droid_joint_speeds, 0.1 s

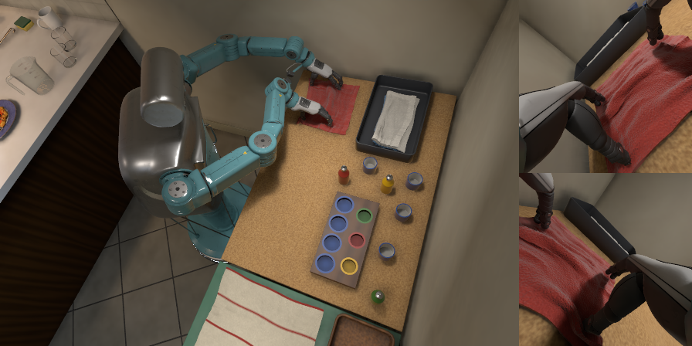R joints 88 -21 -95 55 34 -98 109, 574 99 824, 16 -8 -98, 84 -51 18, 96, tips 16 -8 123, 21 106 124, 4 106 125. L joints 69 46 -57 83 65 -52 1, 652 259 820, 9 -2 -100, -87 48 -9, 96, tips 15 13 122, 21 -106 124, 4 -107 126. Torso joints 212. Base. Camera 456 -690 1984, -11 46 -88, 97 -16 -21

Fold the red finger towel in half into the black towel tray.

[-0.01, -0.01, 0.00, 0.04, -0.01, -0.05, 0.03, 0.00, 0.000, 0.000, 0.000, 0.000, 0.000, 0.000, 0.000, 0.000, 0.000, -0.02, 0.03, 0.00, 0.05, -0.01, 0.00, 0.02, 0.00, 0.000, 0.000, 0.000, 0.000, 0.000, 0.000, 0.000, 0.000, 0.000, 0.000, 0.000, 0.000, 0.00]
